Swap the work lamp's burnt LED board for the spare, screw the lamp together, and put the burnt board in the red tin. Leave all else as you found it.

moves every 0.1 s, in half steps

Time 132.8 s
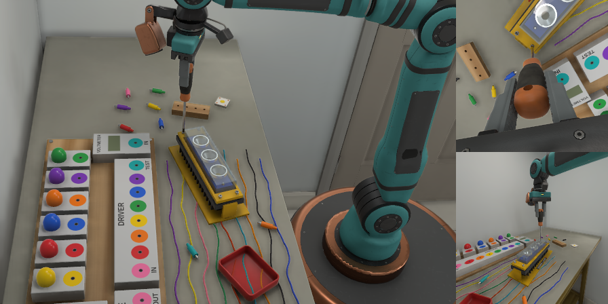C540 R494688528500600500489500401030

R503500500500364500500
R503500500500364500500
R503500500500364500500
R502500499502364499500
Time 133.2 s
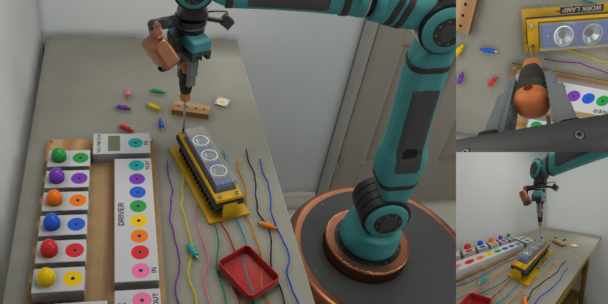C540 R494688528500600499563500422030

R502500499502364499500
R502500499502364499500
R503500500500366500500
R503500500501366502500
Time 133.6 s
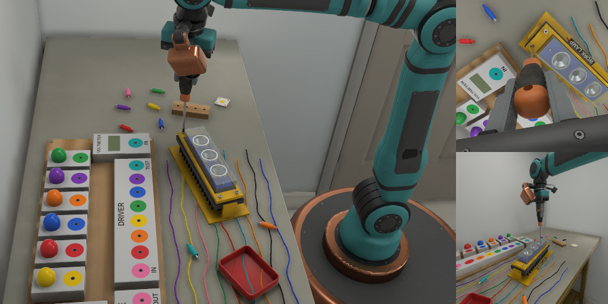C540 R494688527500600499600500490030

R503500500501366502500
R503500500501364502500
R503500500501364502500
R503500500501364502500
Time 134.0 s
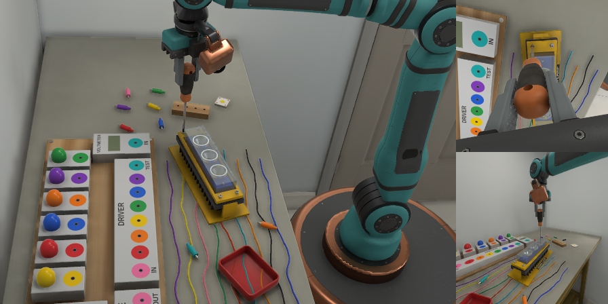C540 R495688527500600499577500564030

R503500500501366502500
R503500500501372502500
R503500500501410502500
R501500502501450502500
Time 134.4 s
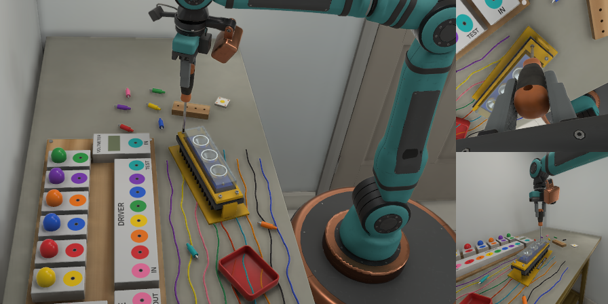C540 R495688527500600500515500599030

R501500502
hold
hold
hold
